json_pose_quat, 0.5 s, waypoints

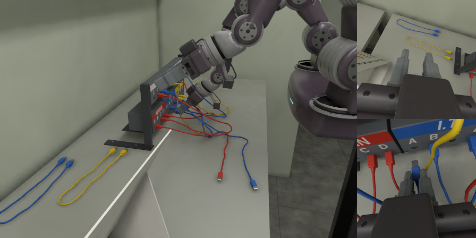R 550 -197 91, 69 0 -73, 1 -100 0, 14. L 475 272 360, 83 13 -54, 14 -99 -1, 28. Base. Camera 265 902 563, 24 -88 -41, -97 -26 -1
{"right": {"position": [0.550, -0.197, 0.091], "rotation": [0.000, -0.929, -0.003, -0.370], "gripper": 0.014}, "left": {"position": [0.475, 0.272, 0.360], "rotation": [0.040, -0.875, -0.060, -0.480], "gripper": 0.028}, "base": [0.000, 0.000, 0.000]}

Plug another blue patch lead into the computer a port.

{"right": {"position": [0.552, -0.197, 0.090], "rotation": [0.000, -0.929, -0.004, -0.370], "gripper": 0.000}}
